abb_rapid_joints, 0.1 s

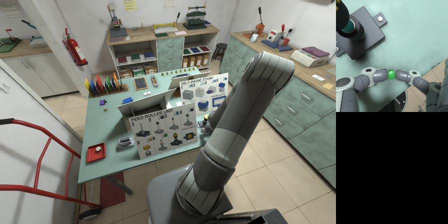R joints 58 41 12 130 60 -15 28, 368 -346 8, 15 -25 -96, -66 -74 9, 14, tips 0 -20 157, 30 116 164, 0 17 160, -30 116 164. Torso joints 860. Base. Head -20 50. Camera 13 130 865, 60 -22 -77, -34 -94 0
MoveAbsJ [57.8,41.5,12.4,130.0,59.9,-15.5,28.4], vmax, fine, tool0;
g_MoveTo 14.1;
Set_thumb [0.0,-20.4,157.4];
Set_index [30.3,116.3,164.1];
Set_middle [0.0,16.9,159.7];
Set_ring [-30.3,116.1,164.3];
Set_torso [860.2];
Set_base [0.0,0.0,0.0];
Set_head [-20.0,49.9];

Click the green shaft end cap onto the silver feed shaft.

MoveAbsJ [55.5,39.0,10.1,130.6,61.8,-12.9,26.3], vmax, fine, tool0;
g_MoveTo 0.0;
Set_thumb [0.0,-18.7,156.8];
Set_index [30.3,115.0,164.8];
Set_middle [0.0,14.1,158.3];
Set_ring [-30.3,114.9,164.7];
Set_head [-19.9,49.9];
